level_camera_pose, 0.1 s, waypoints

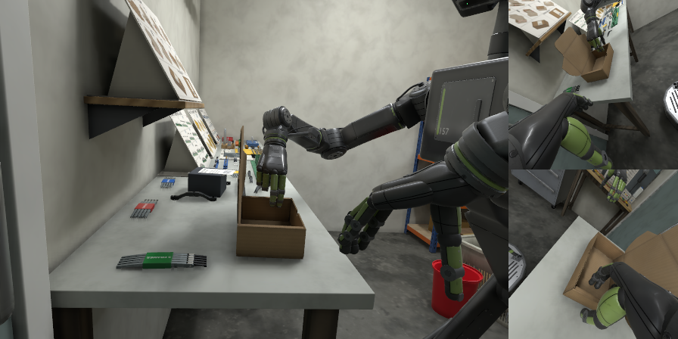R 69 230 803, -2 100 5, -7 5 -100, 46, tips 15 16 124, 23 77 125, 6 77 125, -10 40 65, -22 40 58. L 185 173 352, -2 100 5, 60 5 -80, 96, tips 15 12 123, 21 -106 124, 4 -106 125, -12 -107 122, -27 -102 104. Base. Camera 1144, 1 19 98, 100 -5 0
R517557451498600505493505400046t500500500i500500500m500500500r500500500l500500500 L546543338498600505560505420096t500500500i500500500m500500500r500500500l500500500 B500500500

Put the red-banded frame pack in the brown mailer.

R517549452504600499464500407046m500499500l501499501 L546543338498600506560506420096i500501500l500498499
